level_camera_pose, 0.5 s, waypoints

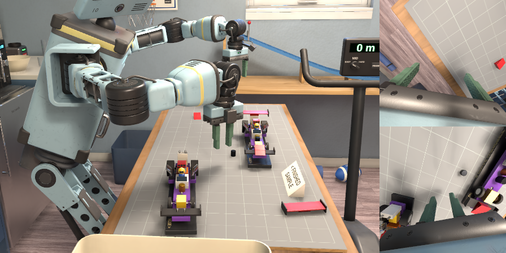R 92 447 1092, -1 100 0, 87 1 49, 32. L 194 386 1723, 0 100 0, -78 0 -63, 110. Base. Camera 528, 0 34 94, 100 1 0
R523612523499600500587501549032 L549596681500600500422500437110 B500500500

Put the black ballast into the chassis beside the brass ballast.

R533618539500600500577500564032 L548596681
